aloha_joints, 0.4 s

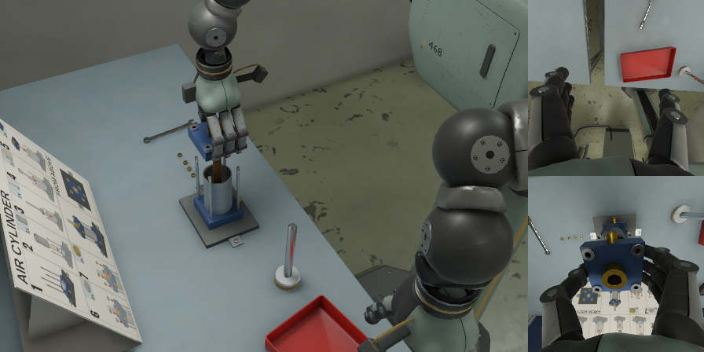R joints 124 30 -121 106 -70 24 72, 519 -163 228, -1 0 -100, 0 100 0, 72, tips 0 -47 145, 23 43 146, 0 43 146, -23 43 146. L joints -33 139 32 90 -77 39 -148, 536 401 340, 0 0 -100, 0 -100 0, 126, tips 0 76 145, 23 -74 147, 0 -74 147, -23 -74 147. Torso joints 815. Base. Camera 866 606 996, -35 -60 -72, -88 47 4
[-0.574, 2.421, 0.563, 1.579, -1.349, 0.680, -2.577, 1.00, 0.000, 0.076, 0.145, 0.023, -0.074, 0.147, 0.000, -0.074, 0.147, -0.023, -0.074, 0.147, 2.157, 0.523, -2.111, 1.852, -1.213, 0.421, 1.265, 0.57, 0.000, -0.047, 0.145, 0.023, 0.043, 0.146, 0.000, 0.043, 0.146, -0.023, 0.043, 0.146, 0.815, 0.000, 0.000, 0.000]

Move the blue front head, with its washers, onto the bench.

[-0.576, 2.419, 0.563, 1.581, -1.347, 0.677, -2.574, 1.00, 0.000, 0.076, 0.145, 0.023, -0.074, 0.147, 0.000, -0.074, 0.147, -0.023, -0.074, 0.147, 2.218, 0.522, -2.100, 1.808, -1.268, 0.496, 1.210, 0.45, 0.000, -0.022, 0.141, 0.023, 0.027, 0.145, 0.000, 0.028, 0.145, -0.023, 0.028, 0.145, 0.816, 0.000, 0.000, 0.000]
